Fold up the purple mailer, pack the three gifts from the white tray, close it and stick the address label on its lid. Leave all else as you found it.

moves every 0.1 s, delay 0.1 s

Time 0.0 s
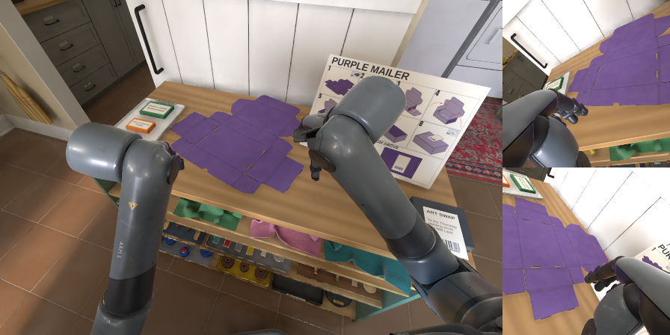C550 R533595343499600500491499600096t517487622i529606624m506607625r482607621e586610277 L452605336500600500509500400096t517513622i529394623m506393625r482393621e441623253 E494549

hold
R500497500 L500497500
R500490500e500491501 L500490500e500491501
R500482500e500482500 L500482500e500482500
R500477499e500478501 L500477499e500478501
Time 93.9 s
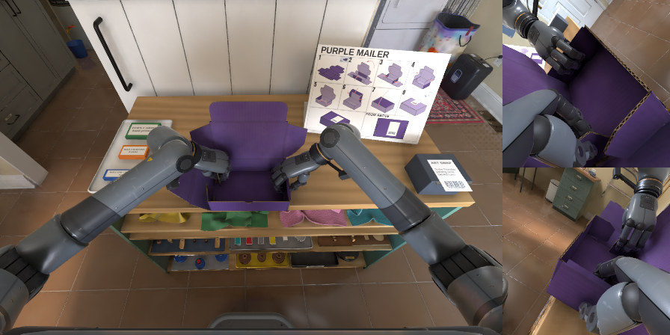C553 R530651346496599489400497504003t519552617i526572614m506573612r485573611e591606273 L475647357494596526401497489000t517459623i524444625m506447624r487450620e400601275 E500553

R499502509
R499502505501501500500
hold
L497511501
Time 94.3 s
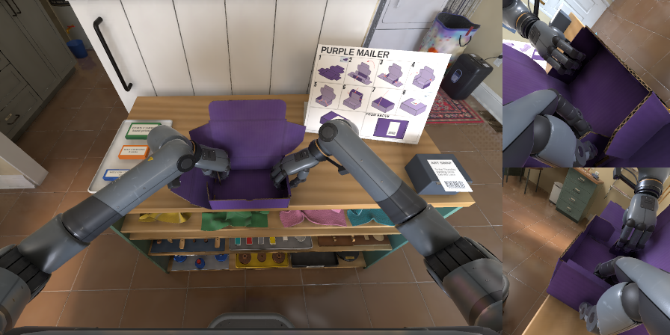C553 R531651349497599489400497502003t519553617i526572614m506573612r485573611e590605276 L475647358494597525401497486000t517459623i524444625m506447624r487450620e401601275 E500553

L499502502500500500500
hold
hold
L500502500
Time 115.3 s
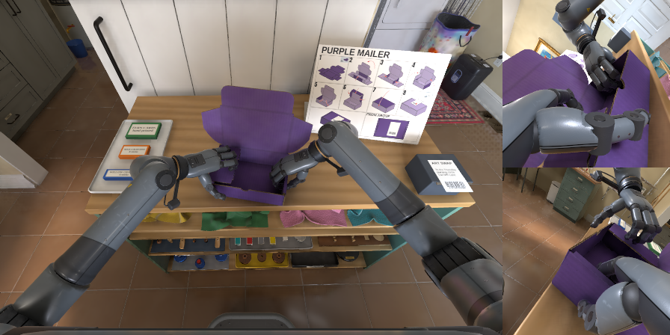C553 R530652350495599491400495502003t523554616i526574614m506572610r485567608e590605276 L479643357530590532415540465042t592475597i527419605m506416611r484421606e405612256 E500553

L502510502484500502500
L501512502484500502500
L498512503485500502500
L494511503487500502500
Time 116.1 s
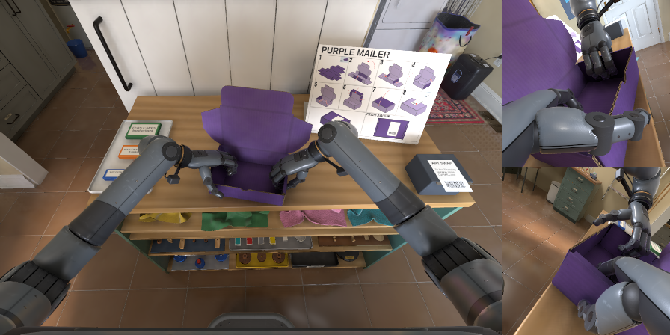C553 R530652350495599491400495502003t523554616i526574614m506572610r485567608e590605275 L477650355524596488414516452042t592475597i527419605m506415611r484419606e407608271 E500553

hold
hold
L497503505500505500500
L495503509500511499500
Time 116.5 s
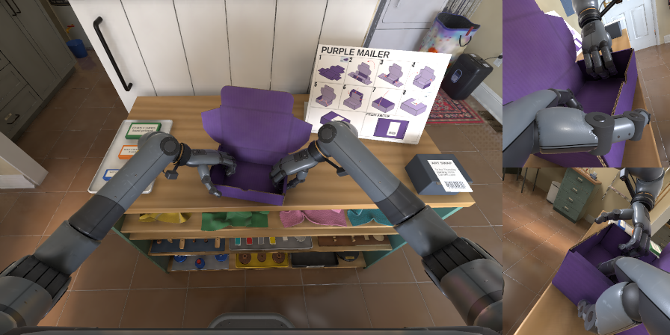C553 R530652350495599491400495502003t523554616i526574614m506572610r485567608e590605275 L476650355524596485413514452042t592475597i527419605m506415611r484418606e407607272 E500553

L493503511500514498500
L493502512500514498500
L493502513500514499500
L493502512500514499500
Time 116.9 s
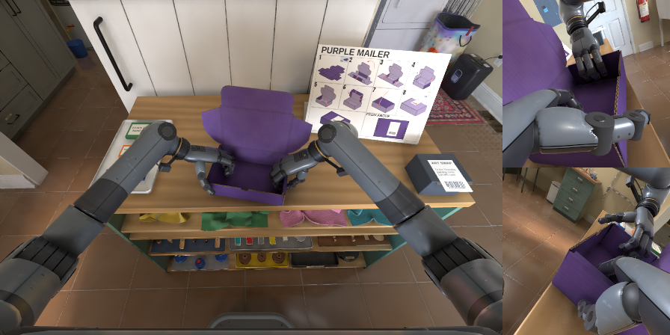C553 R530652350495599491400495502003t523554616i526574614m506572610r485567608e590605276 L475650358523595480406516470042t592475597i527419605m506415611r484418606e410604281 E500553

L493502508501514498500
L493502505501515497500
L493502504500515496500
L494502503501515498500
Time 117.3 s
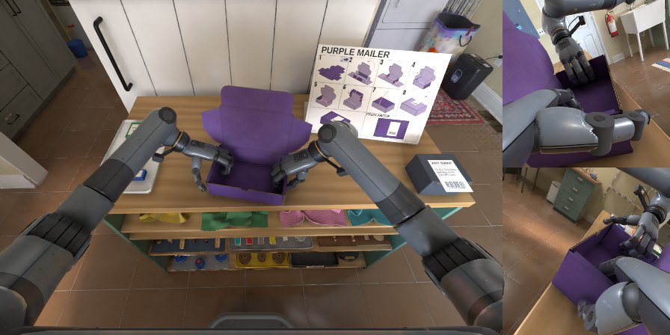C553 R530652350495599491400495502003t523554616i526574614m506572610r485567608e590605275 L472650360521595476402520493042t592475597i527419605m506415611r484417606e415600290 E500553

L496502504505511504500
L498501506509507509500
L499500507511506511500
L500501507510505511500
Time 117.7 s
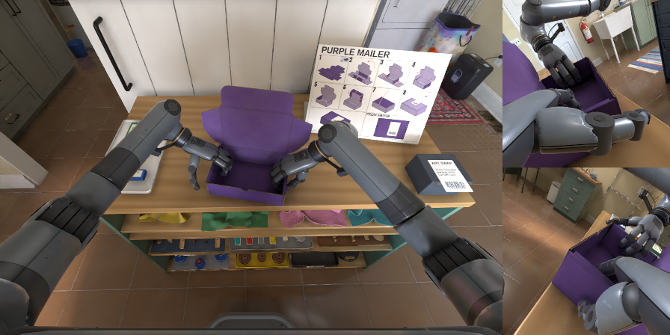C553 R530652350495599491400495502003t523554616i526574614m506572610r485567608e590605275 L470651361513597479402515512042t592475597i527419605m506415611r484417606e417597294 E500553

L500501506506503507500
L499501505503501503500
hold
hold
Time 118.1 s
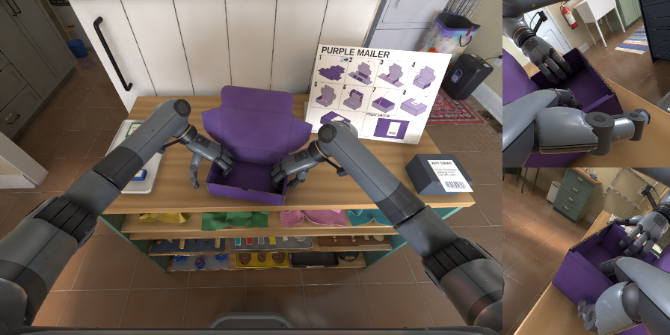C553 R530652350495599491400495502003t523554616i526574614m506572610r485567608e590605276 L470650363501599489402503519042t592475597i527419605m506415611r484418606e416596294 E500553

Lt496511504
Lt489508509
Lt488506509
Lt487502509
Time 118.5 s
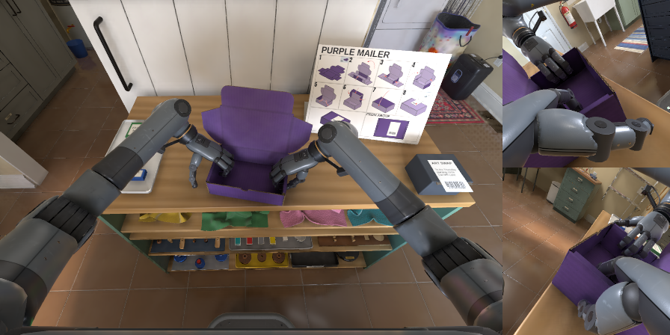C553 R530652350495599491400495502003t523554616i526574614m506572610r485567608e590605276 L470650363501599489402503519050t585483603i527419605m506415611r484417606e416596294 E500553

Lt486502508
Lt486502507
Lt486502507
Lt486502506
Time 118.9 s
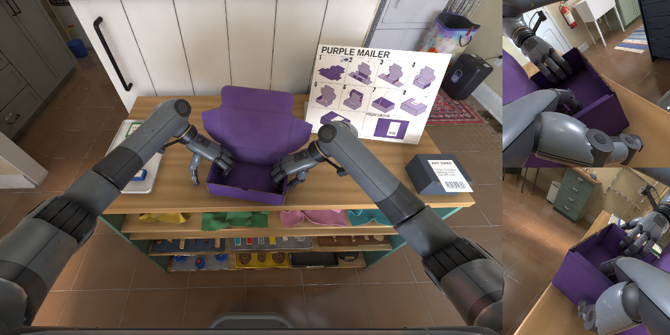C553 R530652350495599491400495502003t523554616i526574614m506572610r485567608e590605276 L470650363501599489402503519051t568485613i527419605m506415611r484417606e416596294 E500553

Lt485502506
Lt485501505
Lt485501504
Lt484500503
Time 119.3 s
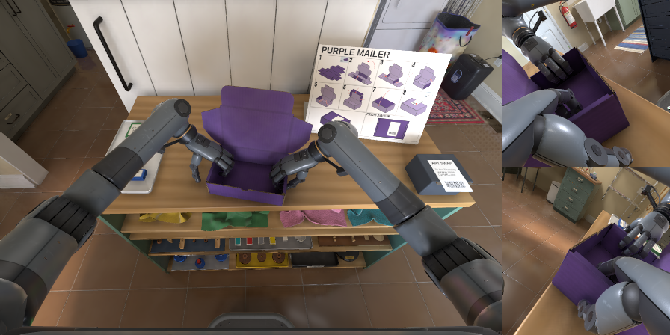C553 R530652350495599491400495502003t523554616i526574614m506572610r485567608e590605276 L470650363501599489402503519054t550487621i527419605m506415611r484418606e416596294 E500553

Lt485494502i499506504m500507504r501506504
Lt486479502
Lt488471497i499506503m500507504
Lt490467492i499506503m500507503r501506503
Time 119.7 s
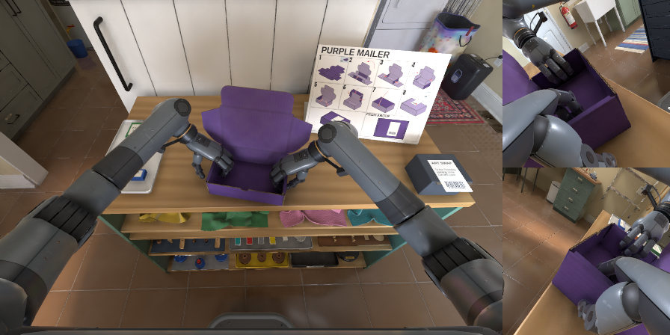C553 R530652350495599491400495502003t523554616i526574614m506572610r485567608e590605276 L470650363502599489402504519039t532476624i527422608m506419615r484420610e416596295 E500553

Lt493467487i499506503m500507503r501506503
Lt497475489i499507502m500513496r501512497
L497506502t497472484i499508502m500513495r501513495
Lt498469481i499509500r501513495
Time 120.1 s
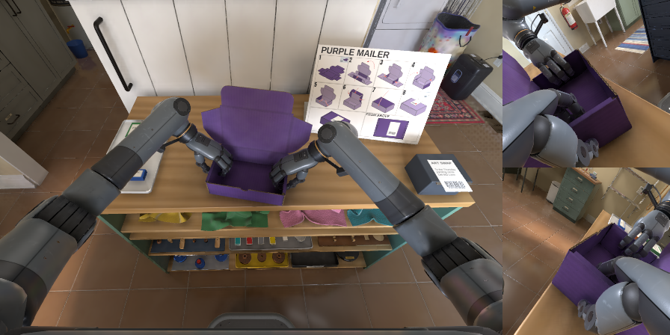C553 R530652350495599491400495503003t523554616i526574614m506572610r485567608e590605276 L471649363502599490402504519016t523455620i527424612m506421617r484422612e416596295 E500553

Lt499469480
Lt499470480
hold
hold
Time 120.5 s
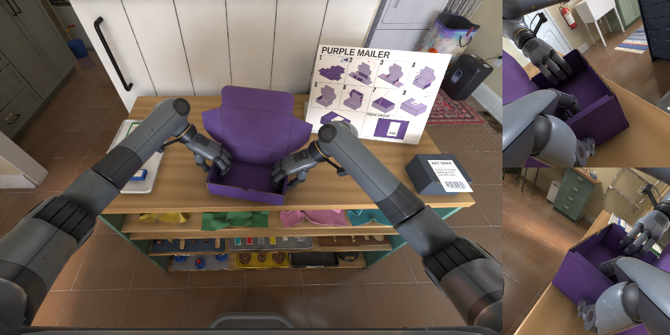C553 R531652350495599491400495503003t523554616i526574614m506572610r485567608e590605276 L470650363501599489402504519009t519451618i526426612m506425615r485425610e416596295 E500553

hold
Lt511479485i499506499
Lt513479485i499507499
Lt513479485
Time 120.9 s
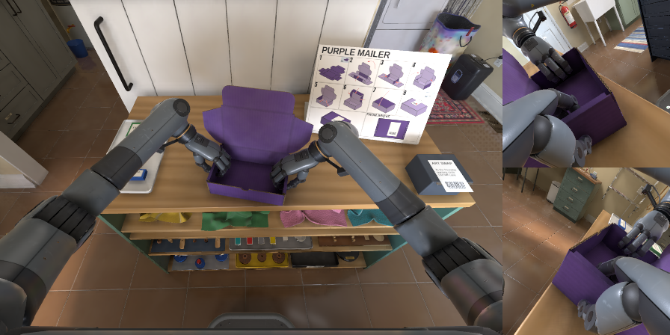C553 R531652350495599491400495503003t523554616i526574614m506572610r485567608e590605276 L469650363501599489402503519004t519448616i526428613m506427614r485427610e416596294 E500553

Rt498505498i500504499m500503499r499507498 Li499508499
Rt492478505i501507498m500506497r499506497 Lt507478484
Rt492474506i501511502m500511503r499511502 Lt504478484i499508499
Rt494470506i499494503m500506504r500506504
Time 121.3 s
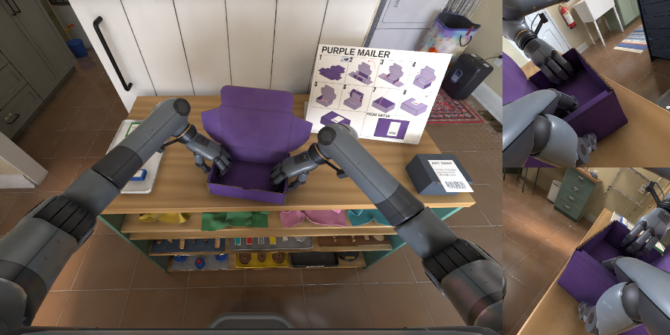C553 R531655349496599490400496503012t520549617i527579613m506576609r485572605e590605275 L470650363501599489402503520003t525448616i526428614m506428614r485430609e416595294 E500553

Rt497469505i499494503m500498504r500500503 Lt498478484m500506498r500505498
Rt500467504i499493503m500495504r500497503 Lt496478484i499510498m500507497r500505498
Rt502468503i499493502r500498503 L501502502500499500500m500508497r501506497
Rt504472503i499493502m500499503r500500503 L501502502t498478484r501507497
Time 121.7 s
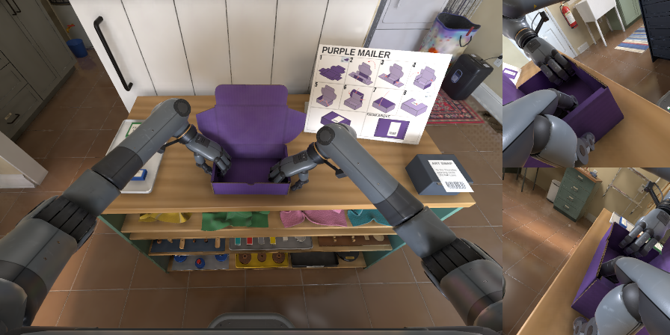C553 R530654349496599490400496503031t518529620i526576617m506577615r485575610e590605275 L470650363501599489402503518003t522447616i526427614m506429614r485433608e417596294 E500553

Rt502473503i499493502m500502503r500502503
Rt500476502i500499502m500502503r500503503
Rt496480502i501506503
Rt491486500i501514502
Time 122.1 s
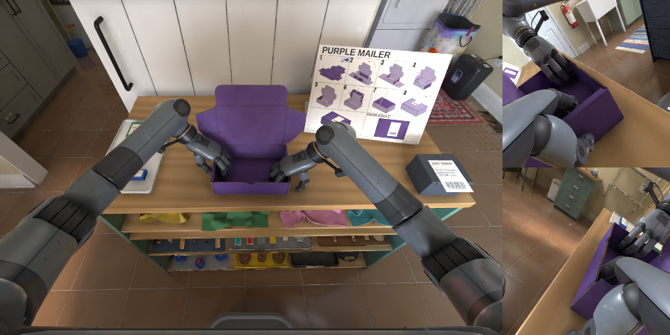C553 R530653350497600491400497503043t521515623i526569620m506578619r485577615e590605275 L470650363501599489402503518003t522447616i526427614m506429614r485433608e417596294 E500553

Rt488492499i501515502
R505509499t485493498i501513500
R504499501t484494498i501508499
R503486502499501502500i500500498
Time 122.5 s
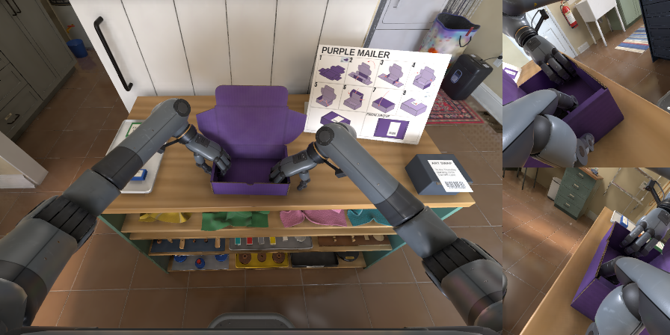C553 R531653349498599490400498503054t511512622i527585622m506579619r485578615e590605275 L470650363501599489402503518003t521448616i526427614m506429614r485433608e417596295 E500553

R499472502502507500500t500497500 L501503502
R497466501505513497500t508497502i500498499
R496465501505516496500t510497502
R496467501505516496500t508498501m500498503r500498503
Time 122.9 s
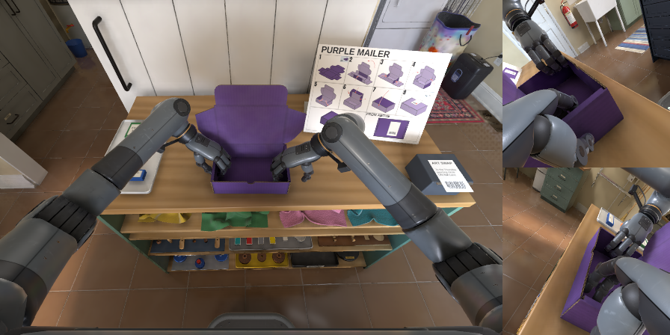C553 R530641349499600495401500517059t509506622i527584620m506579619r485578615e593604272 L470650363501599489402503518003t521447616i526427614m506429614r485433608e416596294 E500553

R495472496503514496500m500496503r500495503 L500503500
R495476489500513497500m500495503
R495478485498513497500m500498503r500498503 L500503500
R496479485498512497500
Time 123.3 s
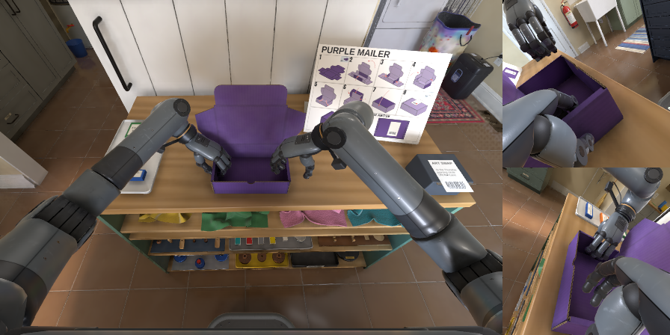C553 R528629346503600497408504538058t515505623i527585620m506575622r485574618e596604269 L470650363501599489402503518003t521447616i526427614m506429614r485433608e416596294 E500553

R497483488499510497500r500501502
R498488492499507498500
R498495496499504499500
R499499500
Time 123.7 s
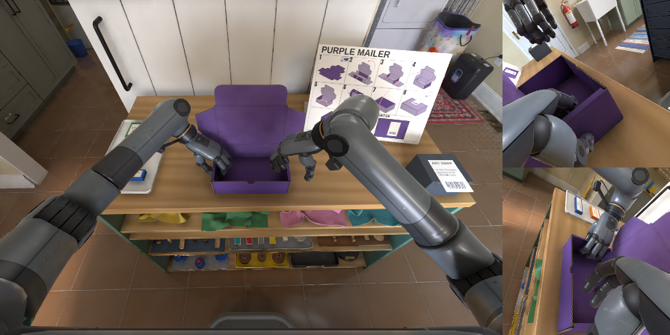C553 R527622341506600495414508550059t515505623i527585620m506575624r485575621e597604268 L470650363501599489402503518003t521447616i526427614m506429614r485433608e416596294 E500553

hold
hold
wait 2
R500500499
hold
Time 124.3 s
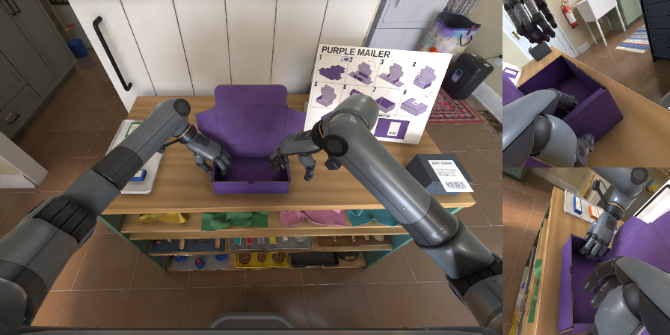C553 R527622342506600495414508551059t515505623i527585620m506575624r485575621e597604268 L470650363501599489402503518003t521447616i526427614m506429614r485433608e416596294 E500553

R500500499
hold
hold
hold
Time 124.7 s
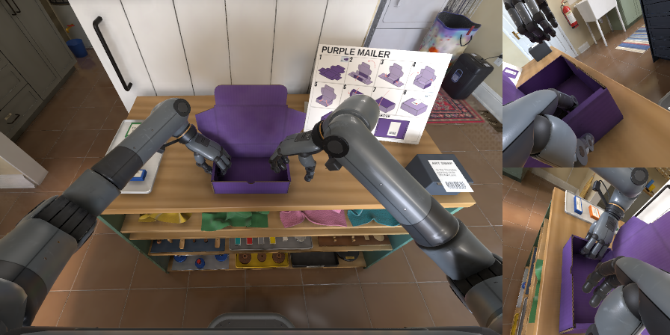C553 R527622341506600494414508551059t515505623i527585620m506575624r485575621e597604268 L470650363501599489402503518003t521447616i526427614m506429614r485433608e416596294 E500553

Rt505502501i500504500
Rt530517501i501515500m500512503r500505501
Rt553542489i504540491m500537501r498520501
Rt553565471i505544484m500560490r496541496
Rt525576456i504536482m500559479r495554484
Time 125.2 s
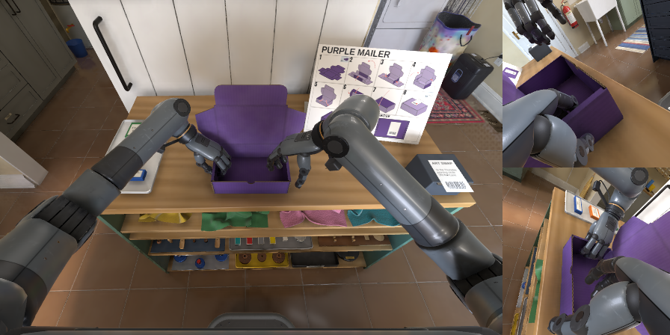C553 R527622341506600494414508551060t556528621i530611618m506598628r484587622e597604268 L470650363501599489402503518003t521447616i526427614m506429614r485433608e416596294 E500553

Rt492563460i502517488m500541477r496543481
Rt481538476i501509492
Rt485515491i501507493m500509492r499510492
Rt492505498r499507493
